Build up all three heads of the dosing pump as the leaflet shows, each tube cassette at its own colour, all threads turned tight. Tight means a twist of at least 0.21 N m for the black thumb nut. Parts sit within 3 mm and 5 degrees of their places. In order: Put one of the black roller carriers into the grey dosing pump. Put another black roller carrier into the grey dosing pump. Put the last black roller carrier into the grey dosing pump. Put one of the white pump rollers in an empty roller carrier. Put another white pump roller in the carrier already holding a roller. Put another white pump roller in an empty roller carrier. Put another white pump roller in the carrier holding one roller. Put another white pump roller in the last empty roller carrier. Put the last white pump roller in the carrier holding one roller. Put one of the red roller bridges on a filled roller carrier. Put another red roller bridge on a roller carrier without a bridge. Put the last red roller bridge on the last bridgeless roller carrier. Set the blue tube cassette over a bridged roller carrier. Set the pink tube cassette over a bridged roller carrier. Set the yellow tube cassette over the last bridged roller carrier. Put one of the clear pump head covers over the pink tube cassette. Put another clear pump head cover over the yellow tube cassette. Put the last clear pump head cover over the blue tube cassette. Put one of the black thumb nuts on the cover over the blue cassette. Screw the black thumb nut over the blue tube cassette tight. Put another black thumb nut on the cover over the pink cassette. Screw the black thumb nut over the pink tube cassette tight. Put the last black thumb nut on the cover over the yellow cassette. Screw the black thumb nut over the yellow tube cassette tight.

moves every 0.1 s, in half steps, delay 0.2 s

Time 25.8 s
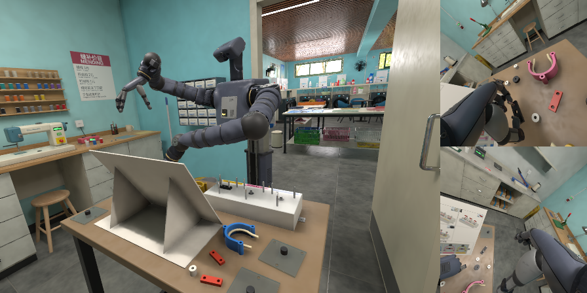C515 R406510471500600500413500450096t515488623i521606624m504606625r487607622l472604602e407478561 L436592454499600500598501482021t517478606i517428608m506456567r490460560l479460554e530527413

L601468459e607470478
L601470459501504497500
L601470459501508497500t499497499i500505499m500500499r499498499
L601468459500512500500
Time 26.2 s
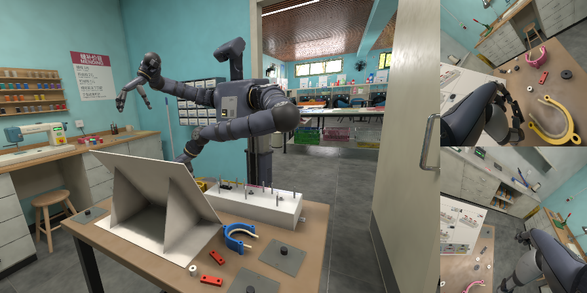C515 R406509471500600500413500450096t515488623i521606624m504606625r487607622l472604602e407478561 L461585444500600500598500481022t517478606i517428608m506455565r490459558l479459552e553520408

L602470458500516500500
L602470458501518497500
L601468459501516497500
L600470457502516499500
